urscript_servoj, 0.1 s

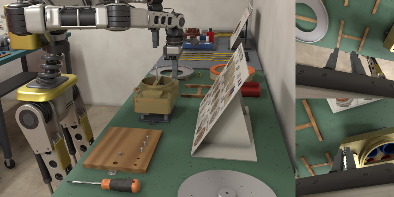R joints 89 -14 -103 50 -83 80 -118, 479 113 139, 0 0 -100, 1 -100 0, 8. L joints 102 77 -100 121 -87 90 -136, 355 323 213, 0 0 -100, 1 -100 0, 32. Torso joints 471. Base. Camera 693 -1163 529, -24 90 -36, 97 24 -4
servoj([1.5534, -0.2447, -1.7912, 0.8673, -1.4402, 1.3975, -2.0535]) # right
rq_move(236) # right
servoj([1.7800, 1.3487, -1.7399, 2.1145, -1.5108, 1.5774, -2.3693]) # left
rq_move(181) # left
set_torso([0.471])
set_base([0.000, 0.000, 0.0000])

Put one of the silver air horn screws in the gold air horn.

servoj([1.5469, -0.2462, -1.7946, 0.8634, -1.4433, 1.3920, -2.0547]) # right
rq_move(242) # right
set_base([0.000, 0.000, 0.0001])
